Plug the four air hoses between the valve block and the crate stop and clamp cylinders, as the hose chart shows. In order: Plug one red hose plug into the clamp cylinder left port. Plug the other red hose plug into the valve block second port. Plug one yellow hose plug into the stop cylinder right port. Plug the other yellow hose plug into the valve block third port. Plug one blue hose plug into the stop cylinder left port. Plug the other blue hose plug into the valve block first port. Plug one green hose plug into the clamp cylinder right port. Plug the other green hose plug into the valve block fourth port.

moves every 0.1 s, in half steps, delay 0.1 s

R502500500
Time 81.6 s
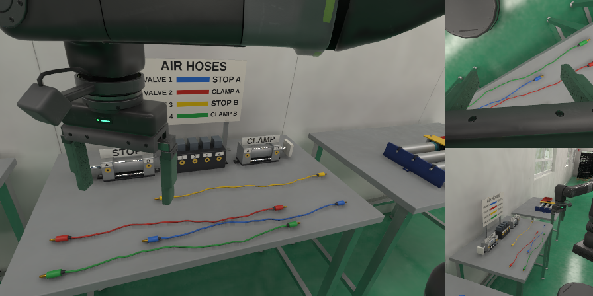C528 R472560318500600500401500516110e554483280

B503504500
B509514500
R501500504 B517527500
B524538500
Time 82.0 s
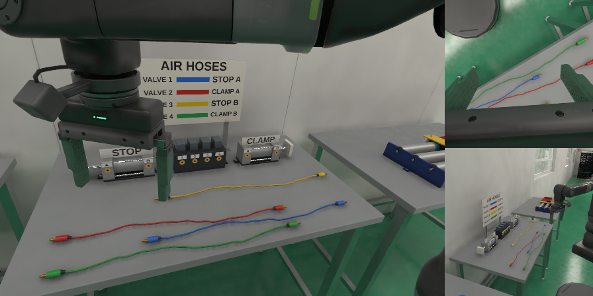C528 R469560320500600500401500516110e552483282

B529544500
B530546500
B528543500
B523536500
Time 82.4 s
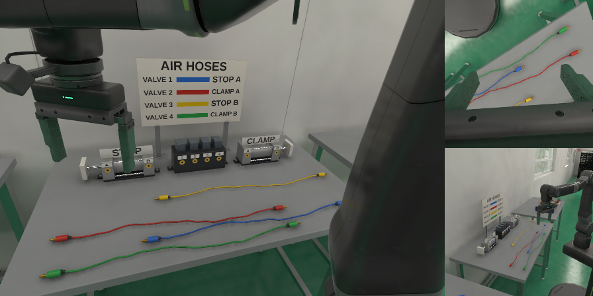C528 R451561337500600500401500516110e536483296

B516525500
B508512500
hold
hold
